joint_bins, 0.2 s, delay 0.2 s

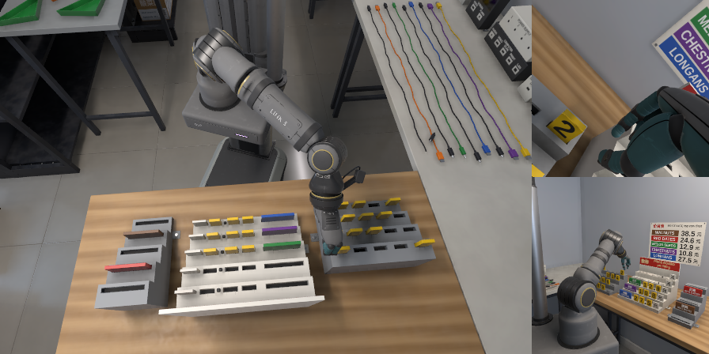R joints -28 46 39 66 -66 50 61, 495 441 991, 10 3 -99, 93 35 10, 9, tips 12 24 104, 13 55 105, 5 36 63. Torso joints 524. Base. Camera 683 362 1625, -43 -14 -89, -29 96 -1

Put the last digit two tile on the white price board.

127 130 124 132 125 122 134 28 128 128 128 128 128 128 128 128 128 128 128 128 128
